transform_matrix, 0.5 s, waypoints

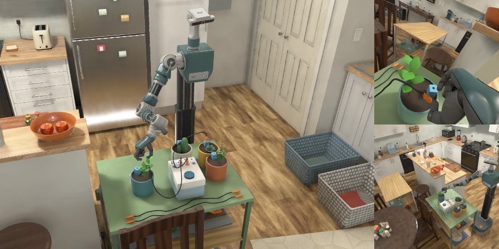R 580 -461 173, 29 -7 -95, 14 -98 11, 13, tips 18 27 106, 18 67 108, 6 44 74, -10 40 66, -21 39 59. Base. Camera 2091 -749 1374, -80 28 -54, 32 95 2
matrix: 0.946 0.141 0.293 0.580 0.167 -0.984 -0.068 -0.461 0.278 0.113 -0.954 0.173; gripper: 0.013; thumb: 0.018 0.027 0.106; index: 0.018 0.067 0.108; middle: 0.006 0.044 0.074; ring: -0.010 0.040 0.066; little: -0.021 0.039 0.059
base: 0.000 0.000 0.000

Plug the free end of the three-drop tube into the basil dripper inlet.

matrix: 0.952 0.138 0.274 0.601 0.164 -0.984 -0.074 -0.463 0.259 0.116 -0.959 0.137; thumb: 0.017 0.028 0.106; index: 0.018 0.066 0.108; middle: 0.006 0.044 0.075; little: -0.022 0.039 0.059
